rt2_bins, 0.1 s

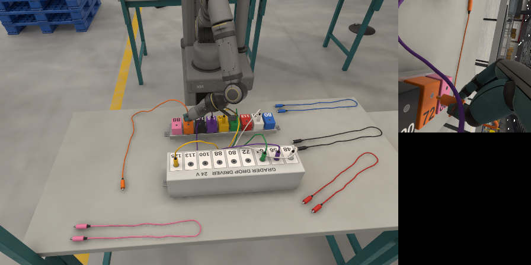R 378 -100 99, -61 -36 -71, 51 -86 0, 2, tips 16 30 104, 14 50 106, 5 38 52. Base. Camera 1088 -101 748, -69 4 -72, 7 100 -1

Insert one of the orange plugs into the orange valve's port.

0 128 128 127 128 128 128 255 128 128 128 128 128 128 128 128 128 128 128 128
